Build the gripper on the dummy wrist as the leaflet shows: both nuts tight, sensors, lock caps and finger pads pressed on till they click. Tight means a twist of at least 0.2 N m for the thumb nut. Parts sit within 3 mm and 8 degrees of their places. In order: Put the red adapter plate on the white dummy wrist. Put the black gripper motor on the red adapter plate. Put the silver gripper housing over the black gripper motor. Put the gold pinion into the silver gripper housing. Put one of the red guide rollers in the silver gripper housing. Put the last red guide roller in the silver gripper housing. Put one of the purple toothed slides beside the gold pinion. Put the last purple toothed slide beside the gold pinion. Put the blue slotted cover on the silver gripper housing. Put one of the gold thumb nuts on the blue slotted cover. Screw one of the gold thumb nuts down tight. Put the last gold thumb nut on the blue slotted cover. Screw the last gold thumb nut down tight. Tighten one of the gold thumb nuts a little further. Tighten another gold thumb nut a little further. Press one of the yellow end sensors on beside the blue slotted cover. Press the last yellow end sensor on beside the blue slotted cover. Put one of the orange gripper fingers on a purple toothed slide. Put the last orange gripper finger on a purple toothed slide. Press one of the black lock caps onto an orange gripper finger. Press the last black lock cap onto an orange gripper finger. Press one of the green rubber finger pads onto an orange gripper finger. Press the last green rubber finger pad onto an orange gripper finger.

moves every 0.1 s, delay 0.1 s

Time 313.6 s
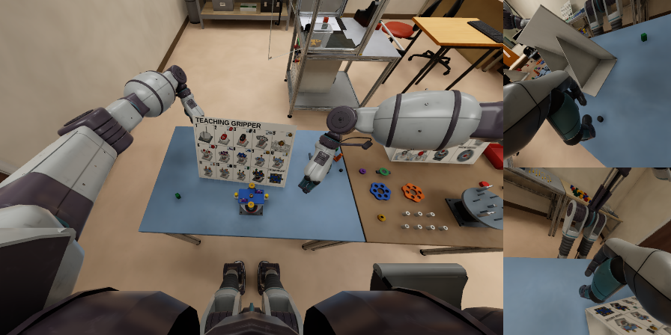C560 R563645319496600494435493425013t522535653i523582655m509555593e658544287 L432668405500600500427500568013t524465633i526418635m509446593e400585323 E500560

R528502546500506499500e499499502
R517501555500506499500e490500516
R509501558500506499500e485501524
R507501557500507500500e483502526
R506501557500507500500e482503526
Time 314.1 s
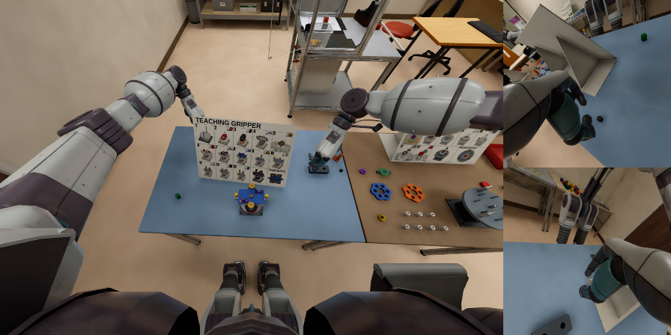C561 R571645343495600494427492432013t522535653i523582655m509555593e654544293 L432669405500600500427501568013t524465633i526418635m509446593e400586323 E500560

R507500557501507499500e480503526
R506502556501506499500e478505527
R504501557501506500500e477506527
R498503557501507500500e473507530
R490505555501507499500e469509532
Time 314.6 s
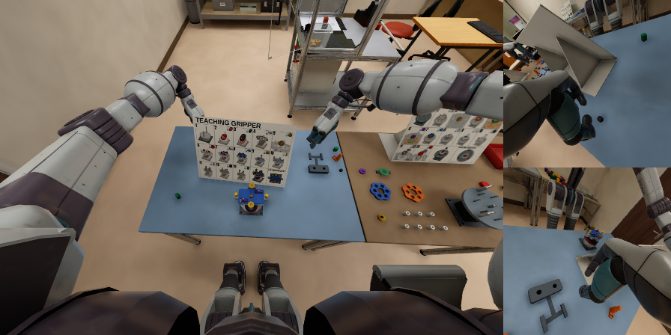C560 R573646375494600494419491442013t522535653i523582655m509555593e643547307 L432669405500600500427500568013t524465633i526418635m509446593e400585323 E500560

R476506549501507499500e466510532
R463509541501507499500e464511530
R454511533501507499500e465511528
R450511528502506499500e466511525
R449513524501506500500e466512522
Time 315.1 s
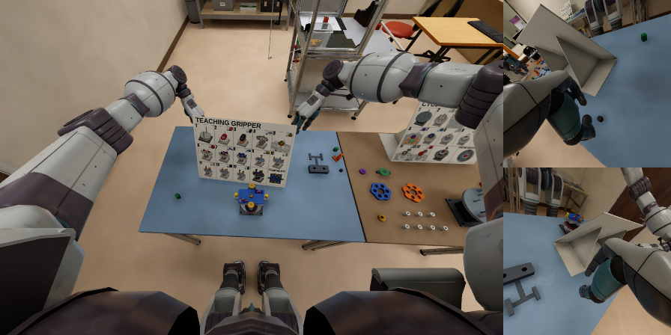C560 R554651393494600494413492452013t522535653i523582655m509555593e625553322 L432669405500600500427501568013t524465633i526418635m509446593e400585323 E500560

R451513523501506500500e466512520
R458516520501506500500e469513516
R467521515501505500500e473515512
R480523509e482515506
R490520504501502500500e489512502
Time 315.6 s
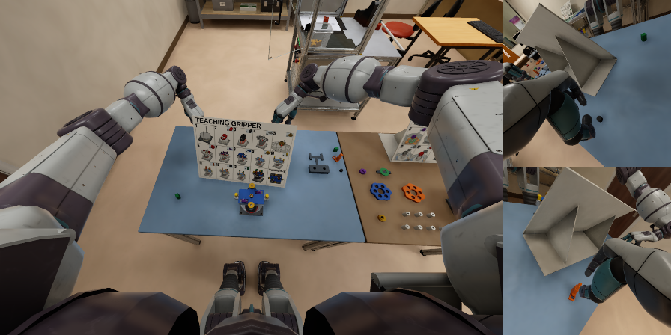C561 R538659401494600495409492459013t522535653i523582655m509555593e609560330 L432668405501600500427500568013t524465633i526418635m509446593e400585323 E500560

R497514500e497508499
Re500502499
hold
hold
hold
